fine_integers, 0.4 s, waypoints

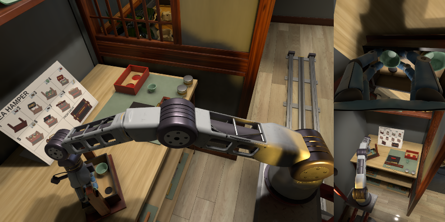R 982 289 60, -16 17 -97, 67 -71 -23, 30, tips 18 -22 147, 18 23 147, -18 24 146, -18 -23 147. Base. Camera 514 485 856, 31 -61 -72, -93 -36 -10
98163,28895,6046,-27180,-10789,1235,2963,1825,-2234,14701,1842,2329,14684,-1842,2390,14630,-1842,-2288,14664,0,0,0

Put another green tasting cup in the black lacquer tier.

98177,28884,5686,-27181,-10787,1226,3163,1828,-2344,14700,1842,2451,14686,-1842,2501,14628,-1842,-2403,14664,-1,3,2
